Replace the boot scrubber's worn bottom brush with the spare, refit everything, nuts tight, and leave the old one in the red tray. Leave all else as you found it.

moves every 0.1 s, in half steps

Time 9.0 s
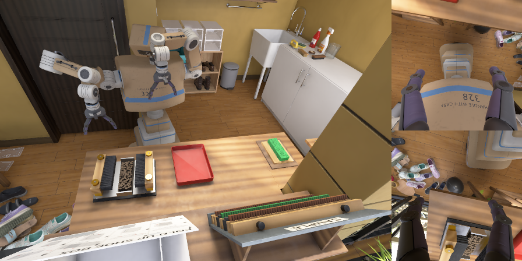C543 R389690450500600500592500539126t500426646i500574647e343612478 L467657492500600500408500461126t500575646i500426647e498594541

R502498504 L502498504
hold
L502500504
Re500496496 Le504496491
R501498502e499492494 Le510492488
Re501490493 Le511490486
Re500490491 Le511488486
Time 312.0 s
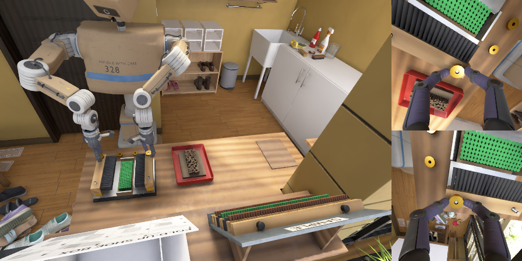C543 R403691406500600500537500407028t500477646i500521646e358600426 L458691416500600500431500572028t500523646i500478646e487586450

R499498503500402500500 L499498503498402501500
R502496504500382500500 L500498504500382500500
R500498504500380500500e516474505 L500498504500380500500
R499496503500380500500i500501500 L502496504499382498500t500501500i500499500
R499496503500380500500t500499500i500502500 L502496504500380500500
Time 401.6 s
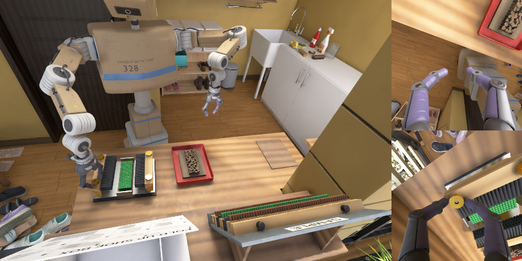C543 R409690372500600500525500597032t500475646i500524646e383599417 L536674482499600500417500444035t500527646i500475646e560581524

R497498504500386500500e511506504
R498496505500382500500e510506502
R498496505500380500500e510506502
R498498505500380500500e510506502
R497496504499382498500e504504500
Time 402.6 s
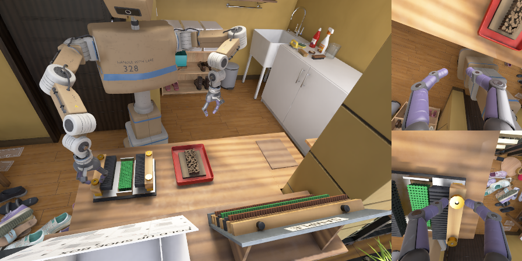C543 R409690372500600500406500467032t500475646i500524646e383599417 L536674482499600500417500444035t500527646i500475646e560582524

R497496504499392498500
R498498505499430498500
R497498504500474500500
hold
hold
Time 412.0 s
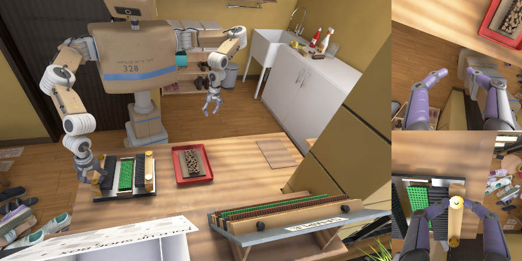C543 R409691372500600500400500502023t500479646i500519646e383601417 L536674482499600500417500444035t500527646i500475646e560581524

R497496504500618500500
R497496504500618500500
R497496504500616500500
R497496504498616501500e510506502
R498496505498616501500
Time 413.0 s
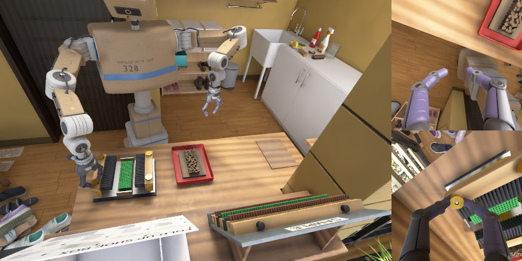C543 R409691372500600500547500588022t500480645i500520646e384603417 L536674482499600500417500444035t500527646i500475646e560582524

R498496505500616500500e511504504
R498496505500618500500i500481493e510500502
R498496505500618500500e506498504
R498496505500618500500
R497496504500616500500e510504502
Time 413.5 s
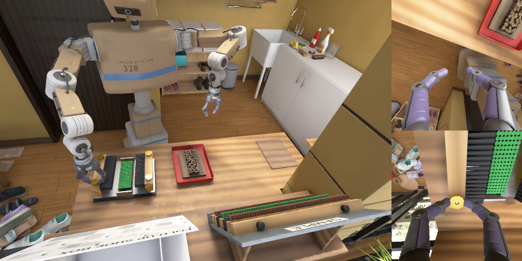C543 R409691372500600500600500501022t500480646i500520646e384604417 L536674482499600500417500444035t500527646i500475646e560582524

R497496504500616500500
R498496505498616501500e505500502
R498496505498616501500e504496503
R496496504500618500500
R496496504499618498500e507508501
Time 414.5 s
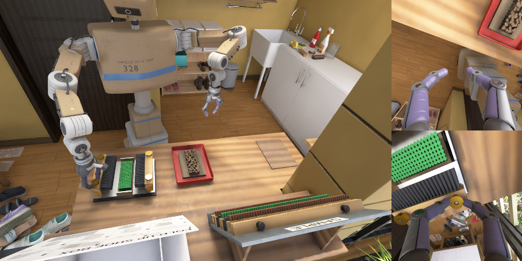C543 R409691372500600500478500403022t500480646i500519646e385605417 L536674482499600500417500444035t500527646i500475646e560581524

hold
hold
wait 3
R495496507
hold
hold
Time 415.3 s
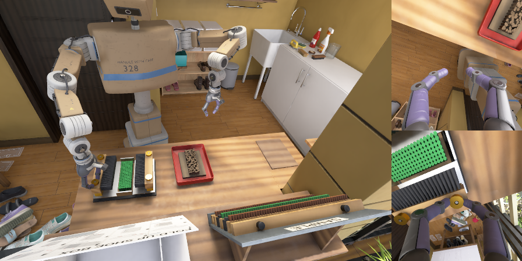C543 R409691372500600500478500402022t500480646i500519646e384605417 L536674482499600500417500444035t500527646i500475646e560581524

R496496506500498500500t500509497i500487495
R496496506500496500500t500503499i500495499
R496496506500490500500t500499500i500501500
R496496506500480500500t500497500i500503500
R496496506499442498500
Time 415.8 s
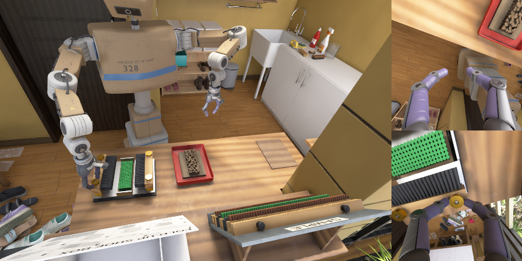C543 R409691372500600501491501400028t500477646i500522646e385604417 L536674482499600500417500444035t500527646i500475646e560581524

R496496506499404498500
R496496506500386500500
R498498505500382500500
R499498507500382500500
R496496506500384500500
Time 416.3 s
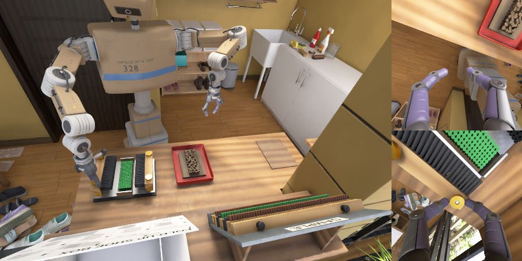C543 R408691372500600500582500442030t500476646i500523646e383601416 L536674482499600500417500444035t500527646i500475646e560581524

R496496506500382500500e506496499
R498496505500384500500
R497498504500384500500e510504502
R497498504500384500500e510508502
R497498504500384500500
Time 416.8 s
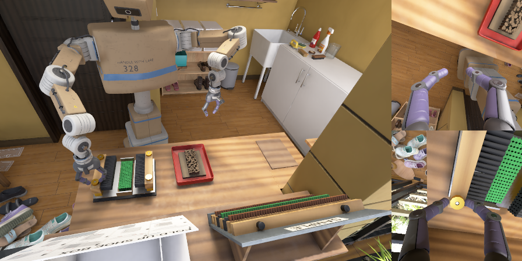C543 R408691372500600500590500544030t500476646i500523646e382599416 L536674482499600500417500444035t500527646i500475646e560582524

R497496504499382498500i500501500e504504500
R498496505500382500500
R498498505500384500500e510506502
R498498505500382500500t500499500e509512500
R497496504500382500500
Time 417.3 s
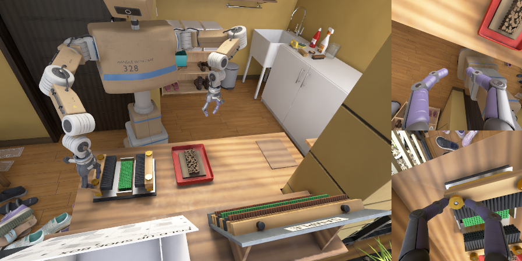C543 R408691372500600500503500600031t500476646i500524646e382599416 L536674482499600500417500444035t500527646i500475646e560582524

R497496504500382500500e512504501
R497496504500382500500
R497498504500382500500e510506502
R498496505500384500500e508506503
R498498505500386500500e508508503
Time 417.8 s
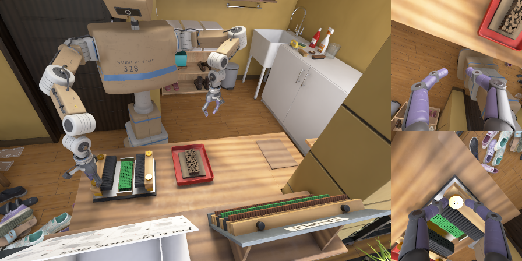C543 R408691372500600500413500550032t500475646i500524646e382599416 L536674482499600500417500444035t500527646i500475646e560582524

R497496504499382498500e504508500
R497498504499382498500
R497498504500384500500
R498498505500382500500e510492502
R498496505500392500500
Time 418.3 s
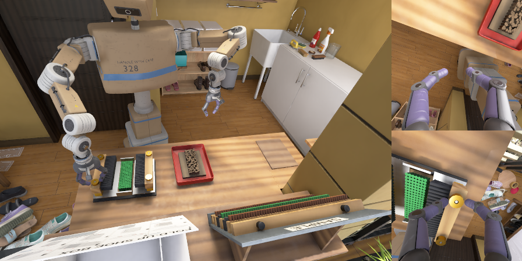C543 R408691372500600500415500447032t500475646i500524646e382597416 L536674482499600500417500444035t500527646i500475646e560582524

R497496504500432500500
hold
hold
hold
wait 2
R499498503
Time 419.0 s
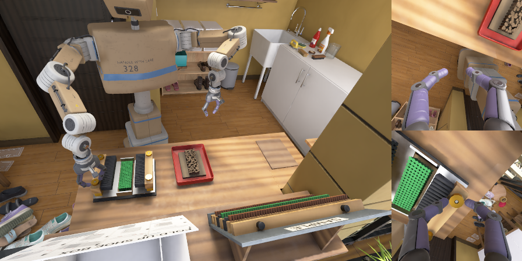C543 R408691372500600500427500431032t500475646i500524646e382596417 L536674482499600500417500444035t500527646i500475646e560582524

hold
R499498503
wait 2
Rt500505500i500496500
R497496504500502500500
R497498504500504500500t500505500i500496500
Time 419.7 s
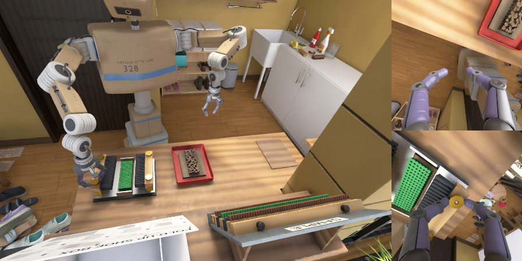C543 R409691372500600500427500432027t500478646i500522646e383596417 L536674482499600500417500444035t500527646i500475646e560582524

R497498504500508500500t500501500i500499500
R497498504500516500500t500506498i500492498
R497498504499528498500t500511496i500485495
R496498502497560499500t500514495i500481493
R497496504500596500500
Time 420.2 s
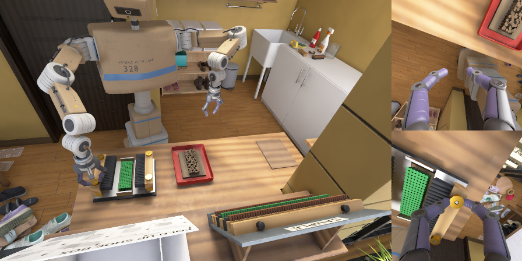C543 R409691372500600500412500452023t500479646i500519646e382598416 L536674482499600500417500444035t500527646i500475646e560582524

R497496504500614500500t500514495i500482493
R497498504500614500500
R497496504500616500500
R497496504500614500500
R497496504500616500500
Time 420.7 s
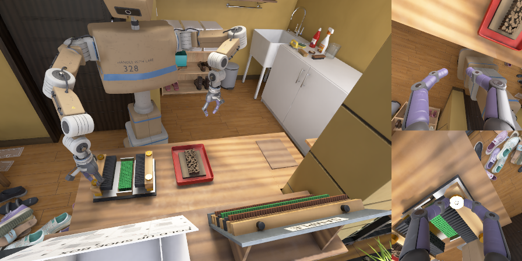C543 R409691372500600500415500553023t500480646i500519646e383603417 L536674482499600500417500444035t500527646i500475646e560582524

R497496504500616500500e517512503
R497496504500616500500e513504503
R497496504500616500500e510500502
R496496504500618500500
R496496504500616500500e512506501
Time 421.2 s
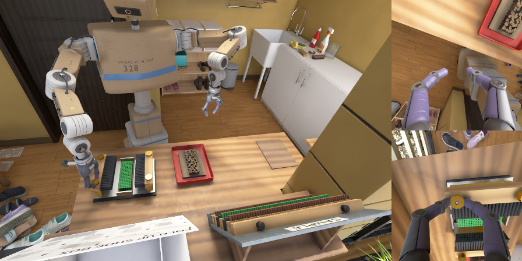C543 R409691372500600500506500600023t500480646i500520646e384604417 L536674482499600500417500444035t500527646i500475646e560581524

R496496504500618500500e512502501
R496496506500618500500e509500500
R496498506500616500500e509502500
R496496506500614500500e509502500
R498496505500616500500e512502501
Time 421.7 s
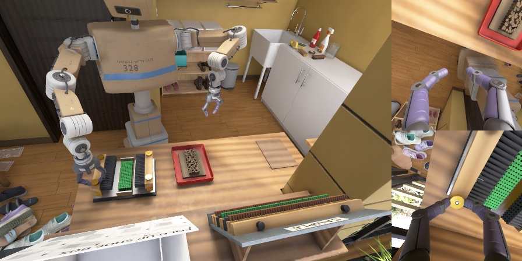C543 R409691372500600500591500542023t500481646i500520646e384604417 L536674482499600500417500444035t500527646i500475646e560581524

R498496505500616500500e512502501
R498496505500616500500e512502501
R498496505500616500500e510500502
R497496504500614500500
R497496504500614500500e511504504
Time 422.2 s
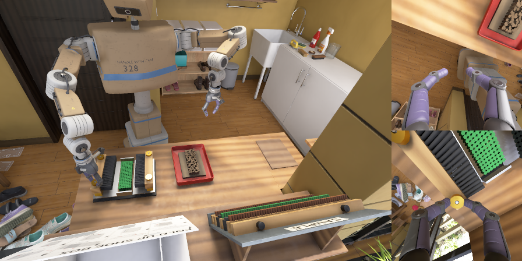C543 R408691372500600500581500442023t500480646i500520646e384604417 L536674482499600500417500444035t500527646i500475646e560582524

R498496505500618500500
R497496504500618500500e506498504
R497498504498618501500
R497496504498610501500
R498496505499572498500
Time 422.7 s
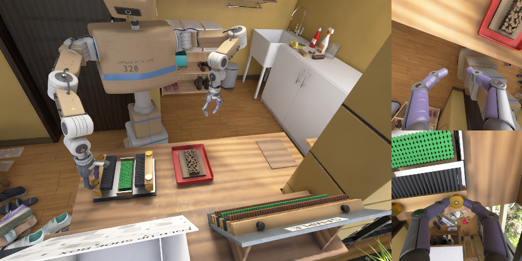C543 R409691372500600500489500401022t500479646i500519646e385605417 L536674482499600500417500444035t500527646i500475646e560582524

hold
R497496504500504500500
hold
R498496505
hold
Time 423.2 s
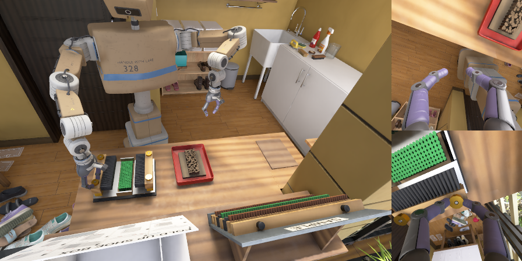C543 R409691372500600500477500403022t500480646i500519646e386606417 L536674482499600500417500444035t500527646i500475646e560582524

hold
R498496505500496500500t500511496i500487495
R498496505500494500500t500504499i500495499
R498496505497490499500t500499500i500501500
R498496505497478499500t500497500i500503500e494494496
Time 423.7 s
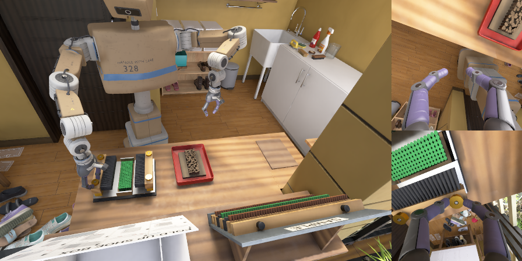C543 R409691372500600500481500402025t500478646i500520646e384605417 L536674482499600500417500444035t500527646i500475646e560582524

R498498505500444500500i500503500
R498498505500408500500
R496498506500392500500e496484500
R496496506500386500500
R496496506500386500500i500501500
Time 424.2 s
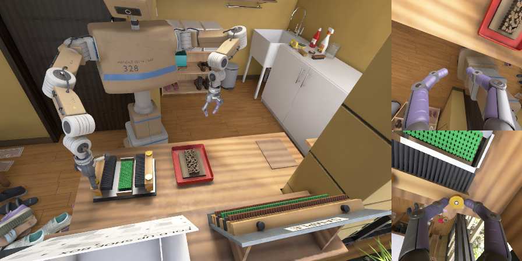C543 R409691372500600500556500417030t500476646i500522646e383601417 L536674482499600500417500444035t500527646i500475646e560582524

R496496506500388500500t500499500e505496502
R496498504500386500500i500501500
R498498505500386500500i500501500e509504500
R498498505500386500500
R497498504500388500500e510508502
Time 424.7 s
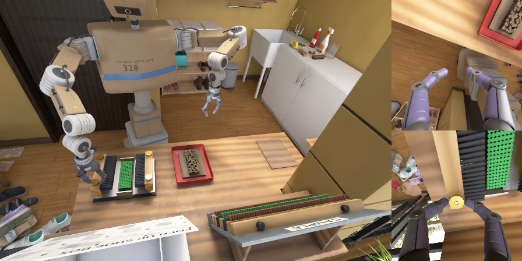C543 R409691372500600500600500507032t500475646i500524646e382599416 L536674482499600500417500444035t500527646i500475646e560581524

R497496504500388500500
R498496505500388500500e510508502
R500496504500388500500
R497498504500386500500e513508503
R497496504500388500500
